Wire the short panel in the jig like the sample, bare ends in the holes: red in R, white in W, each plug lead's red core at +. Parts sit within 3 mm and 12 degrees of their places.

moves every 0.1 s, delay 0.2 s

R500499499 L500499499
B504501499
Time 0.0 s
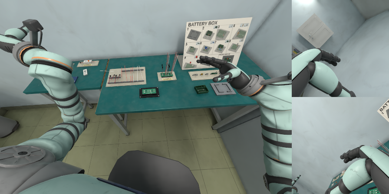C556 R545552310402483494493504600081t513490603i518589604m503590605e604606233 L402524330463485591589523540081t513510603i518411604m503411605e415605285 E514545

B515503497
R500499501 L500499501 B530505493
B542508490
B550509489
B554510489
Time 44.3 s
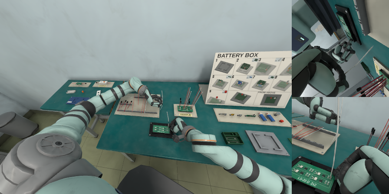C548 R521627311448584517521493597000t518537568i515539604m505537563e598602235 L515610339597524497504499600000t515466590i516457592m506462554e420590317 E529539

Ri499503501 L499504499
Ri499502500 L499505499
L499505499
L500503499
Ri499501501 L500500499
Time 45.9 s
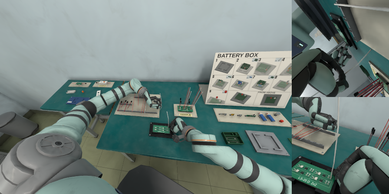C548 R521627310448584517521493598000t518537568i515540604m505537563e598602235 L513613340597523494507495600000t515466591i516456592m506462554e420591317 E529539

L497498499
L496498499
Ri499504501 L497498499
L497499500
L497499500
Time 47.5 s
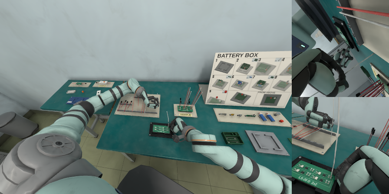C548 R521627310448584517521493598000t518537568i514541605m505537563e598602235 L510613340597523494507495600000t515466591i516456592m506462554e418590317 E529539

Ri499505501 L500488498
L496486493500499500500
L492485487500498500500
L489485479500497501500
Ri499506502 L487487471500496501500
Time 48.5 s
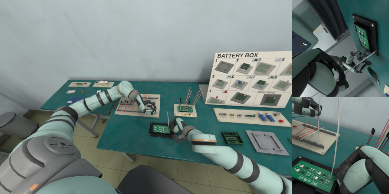C548 R521627310448584517521493598000t518537568i514542605m505537563e598602235 L505604324597525503498496600000t515466591i516456592m506462554e402588308 E529539

Ri499503501 L520503471499497501500
L521503478
L520503486500498500500
L516503492
L511501495t499497498
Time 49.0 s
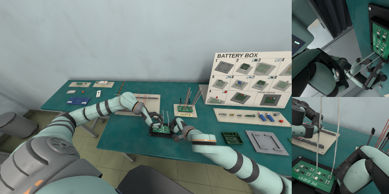C548 R521627311448584517521493598000t518537568i514541605m505537563e598602235 L513606308596527509491497600000t515466591i516456592m506462554e402593304 E529539

Ri499503500 L506500498
hold
Ri499502500
Ri499506502
Ri499501501 L500499499500500501500
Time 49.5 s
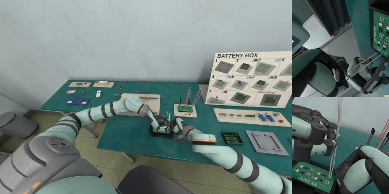C548 R521627311448584517521493597000t518537568i514542605m505537563e598602235 L519607306596527510490497599000t514466591i516456592m506462554e406596305 E529539

L502500499497500503500
L504502499495500505500
Ri500501500 L503502499496500503500
Ri500501500
Ri500501500 L500499499
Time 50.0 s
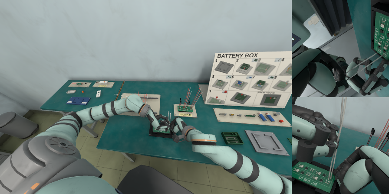C548 R521627311448584517521493597000t518537568i514541605m505537563e598602235 L520609306594532509490502599000t514466591i516456592m506462554e408595306 E529539

Ri499503501
Ri499504501
Ri499503501
Ri499502501
Ri499503501 L501500499
Ri499501500 L500502499
Ri500499500 L500502499
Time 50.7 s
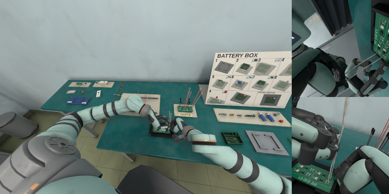C548 R521627311448584517521493597000t518537568i514542605m505537563e598602235 L519609306594532509490502599000t514466591i516456592m506462554e408595306 E529539

L500502499
hold
hold
hold
Lt500498499i500502498
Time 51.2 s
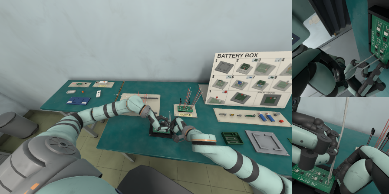C548 R521627311448584517521493597000t518537568i514540605m505537563e598602235 L519610306594532509490502599000t514466590i516456592m506462554e408596306 E529539

Lt501500500i500501500
Ri500499500 Lt500501500i500499500
Lt500502500i500498500
Lt500503500i500497500
Lt500504500i499495500m500501503
Lm500501505
Lt501502500m500501506
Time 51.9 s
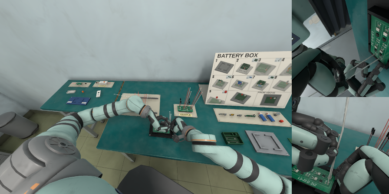C548 R521627311448584517521493597000t518537568i515540604m505537563e598602235 L519610306594532509490502599000t514468590i516454592m506462554e408596306 E529539

Li500499500m500500505
Ri500501500 Lm500501503
L492498501m499500502
L477497504
Ri499502501 L465496511499499501500
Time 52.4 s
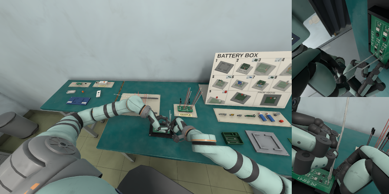C548 R521627311448584517521493597000t518537568i515539604m505537563e598602235 L519610306594532509490502599001t514471590i515450592m506464561e408596306 E529539

L458496521496496504500m500500501
L460496527492492507500
Ri499502501 L468496527488488511500
L476497525485485514500
L480497523483484515500
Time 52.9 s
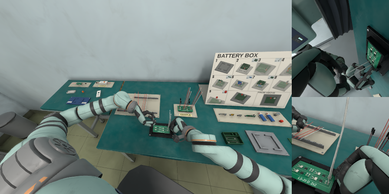C548 R521627311448584517521493597000t518537568i515539604m505537563e598602235 L501609315592538513483508598001t515471590i515450592m505464562e394587300 E529539

Ri499503501 L482497522483484515500
L484498522484484516500
L485498522484484516500
L486498521483484515500
Ri499503501 L487499521483484515500
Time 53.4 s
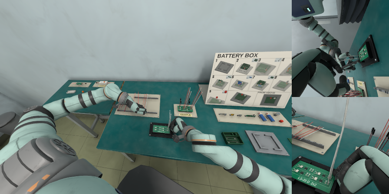C548 R521627311448584517521493598000t518537568i515539604m505537563e598602235 L489610329571567520451527583001t515471590i515450592m505464562e388574301 E529539

L488500521484484515500
L488501521484484516500
Ri499504501 L489502520484484516500
L489502520484483515500
L490503521483483515500
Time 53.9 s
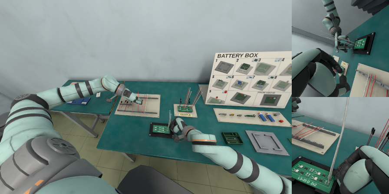C548 R521627311448584517521493597000t518537568i515540604m505537563e598602235 L481611341542590512421530553001t515471590i515450592m505464562e389562306 E529539

L491505521483484516500
Ri499505501 L491507521484484516500
L492508519485485514500
L494508515488488512500
Ri499506502 L496507512491491510500
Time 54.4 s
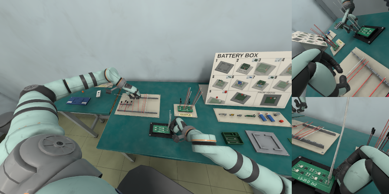C548 R521627311448584517521493598000t518537568i515539604m505537563e598602235 L474615353513599490403515517001t515471590i515450592m505464562e396559314 E529539

L497506508494493507500
L498504504496495504500
L500501501
Ri499505501
hold
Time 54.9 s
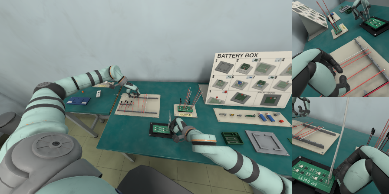C548 R521627310448584517521493598000t518537568i514541605m505537563e598602235 L471619358500596473400500499001t515471590i515450592m505464562e402561318 E529539

hold
L500498499
hold
L499501499
L496507499
L494513499
L494516499
